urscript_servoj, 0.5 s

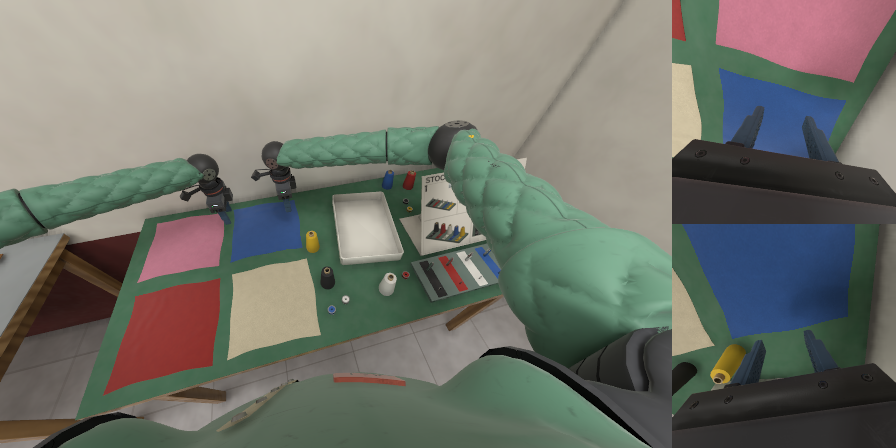R joints 80 17 -98 88 80 -79 -24, 779 90 121, 0 -1 -100, 99 11 0, 55. L joints 75 54 -93 103 77 -77 -33, 756 310 112, 0 0 -100, 99 11 0, 55. Torso joints 791. Base. Head -8 50. Camera 143 -6 745, 63 -9 -77, -14 -99 0
servoj([1.3884, 0.3028, -1.7064, 1.5443, 1.3908, -1.3786, -0.4132]) # right
rq_move(128) # right
servoj([1.3084, 0.9403, -1.6247, 1.7902, 1.3487, -1.3419, -0.5765]) # left
rq_move(128) # left
set_torso([0.791])
set_base([0.000, 0.000, 0.0000])
set_head([-0.1409, 0.8719])

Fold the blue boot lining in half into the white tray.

servoj([1.3762, 0.2969, -1.7098, 1.5299, 1.3781, -1.3673, -0.4177]) # right
set_base([0.000, 0.000, 0.0001])
